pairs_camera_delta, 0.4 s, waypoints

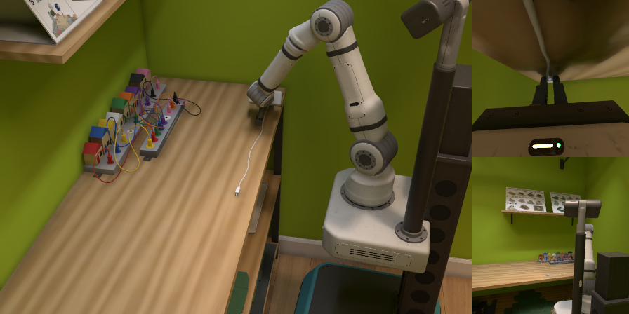R 119 -201 2143, 18 1 98, -98 -11 18, 10. Base. Camera 1080, -1 -82 -57

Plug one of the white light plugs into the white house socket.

position x=-45 y=-25 z=-48 rotation rx=-6.0 ry=+1.1 rz=+11.7 grip=-10 | base forward=+0 left=+0 turn_left=+0.0
